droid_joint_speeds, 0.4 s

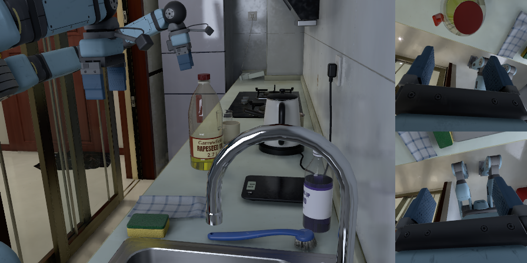R joints 106 6 -84 89 -74 98 -95, 504 87 374, 0 0 -100, 0 -100 0, 94. L joints 114 79 -94 93 92 -100 23, 540 623 367, 18 2 -98, 16 -99 1, 80. Torso joints 250. Camera 864 -635 495, -22 94 -27, 98 22 -4

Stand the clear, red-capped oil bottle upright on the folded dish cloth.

[0.01, 0.00, 0.00, 0.00, 0.00, 0.00, 0.00, 0.00, -0.04, -0.19, -0.17, -0.28, 0.00, 0.22, -0.10, 0.27, -0.003]
